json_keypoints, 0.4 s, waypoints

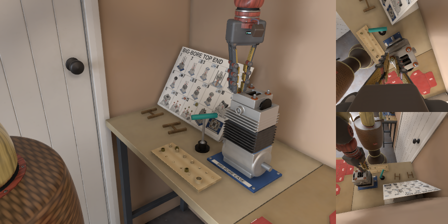R 665 -211 284, 0 0 -100, 71 -70 0, 18. Base. Camera -58 -507 562, 71 54 -44, 61 -79 0
{"arm": {"points": [665.5, -211.7, 403.8, 651.6, -198.0, 283.9, 678.7, -224.9, 283.7]}, "base": [0.0, 0.0, 0.000]}

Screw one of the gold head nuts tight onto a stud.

{"arm": {"points": [665.8, -212.3, 403.6, 646.9, -214.6, 283.6, 684.6, -208.6, 283.7]}}
